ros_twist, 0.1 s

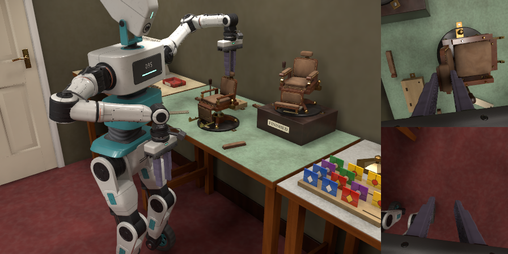R 406 -303 53, 0 0 -100, -8 -100 0, 40. L 329 437 261, 0 0 -100, -40 -92 0, 25. Base. Camera 1087 -1219 753, -48 78 -40, 86 51 -4

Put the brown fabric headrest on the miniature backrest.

right_twist: {linear: {x: 0.000, y: 0.000, z: 0.000}, angular: {x: 0.00, y: 0.00, z: 0.00}}
right_gripper: {position: 0.040}
left_twist: {linear: {x: 0.000, y: 0.000, z: 0.000}, angular: {x: 0.00, y: 0.00, z: 0.00}}
left_gripper: {position: 0.044}
cmd_vel: {linear: {x: 0.000, y: 0.000}, angular: {z: 0.00}}
